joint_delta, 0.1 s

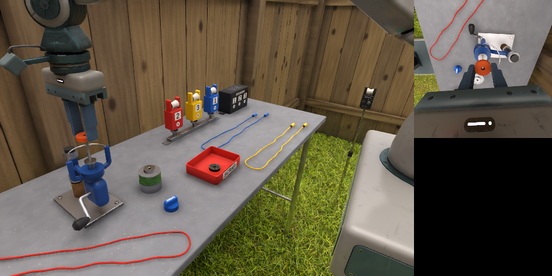R joints -11 51 22 74 -20 59 -58, 636 246 958, 1 -1 -100, 100 6 1, 33. Torso joints 565. Camera 185 500 1181, 48 -75 -45, -83 -55 2

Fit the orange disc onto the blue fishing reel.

R499504498502498494501469
